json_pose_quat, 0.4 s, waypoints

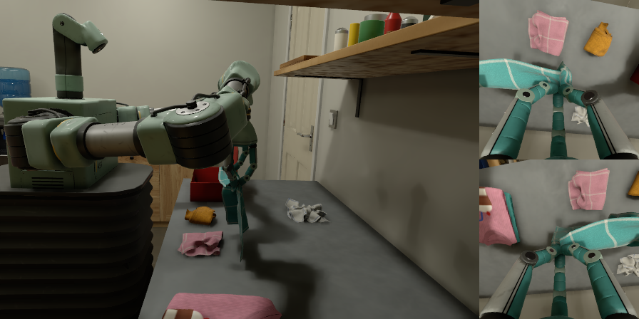R 455 -125 233, 0 0 -100, 62 79 0, 1, tips 0 -5 147, 8 7 147, -8 6 146. L 456 43 233, 0 0 -100, -61 79 0, 2, tips 0 7 147, 10 -4 146, -7 -6 147. Base. Camera 386 -898 443, 10 98 -20, 100 -9 4
{"right": {"position": [0.455, -0.125, 0.233], "rotation": [0.000, -0.326, -0.945, -0.001], "gripper": 0.001, "thumb": [0.000, -0.005, 0.147], "index": [0.008, 0.007, 0.147], "middle": [-0.008, 0.006, 0.146]}, "left": {"position": [0.456, 0.043, 0.233], "rotation": [0.001, -0.322, 0.947, 0.001], "gripper": 0.002, "thumb": [0.000, 0.007, 0.147], "index": [0.010, -0.004, 0.146], "middle": [-0.007, -0.006, 0.147]}, "base": [0.000, 0.000, 0.000]}

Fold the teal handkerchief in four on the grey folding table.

{"right": {"position": [0.450, -0.122, 0.234], "rotation": [0.002, -0.326, -0.945, -0.001], "gripper": 0.011, "thumb": [0.000, 0.012, 0.136], "index": [-0.013, -0.008, 0.131], "middle": [0.011, -0.006, 0.133]}, "left": {"position": [0.451, 0.046, 0.233], "rotation": [0.000, -0.322, 0.947, 0.002], "gripper": 0.011, "thumb": [0.000, -0.012, 0.136], "index": [-0.012, 0.007, 0.132], "middle": [0.014, 0.009, 0.132]}}
